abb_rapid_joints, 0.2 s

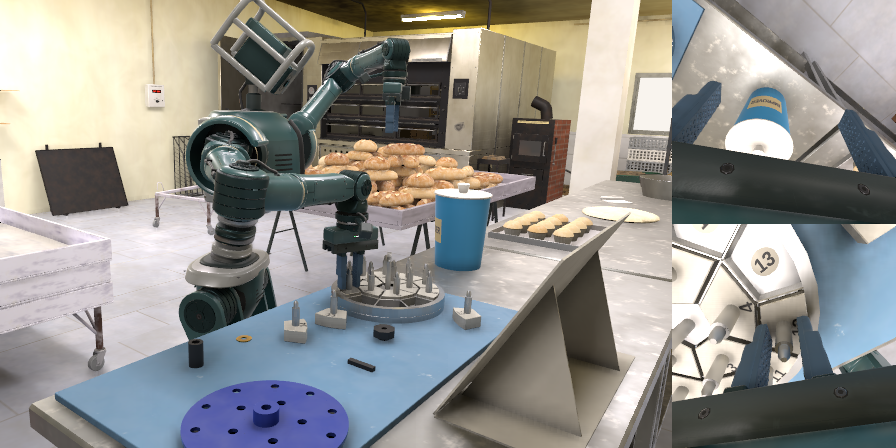R joints 80 65 -88 131 -98 88 113, 333 -235 64, -1 0 -100, -73 -68 0, 25. L joints 155 45 -121 104 135 -99 51, 356 217 375, 0 0 -100, 0 100 0, 110. Torso joints 478. Base. Camera 540 -1359 436, -20 96 -21, 98 21 3
T_ROB_R: MoveAbsJ [79.8,65.2,-87.9,131.3,-97.5,87.5,113.1], vmax, fine, tool0;
T_ROB_R: g_MoveTo 25.1;
T_ROB_L: MoveAbsJ [154.7,44.8,-120.7,103.9,135.4,-99.5,50.7], vmax, fine, tool0;
T_ROB_L: g_MoveTo 110.0;
Set_torso [478.4];
Set_base [0.0,0.0,0.0];

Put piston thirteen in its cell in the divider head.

T_ROB_R: MoveAbsJ [82.5,65.3,-88.7,131.6,-95.6,88.0,113.3], vmax, fine, tool0;
T_ROB_L: MoveAbsJ [154.8,44.8,-120.6,103.7,135.5,-99.7,50.6], vmax, fine, tool0;
Set_torso [476.9];
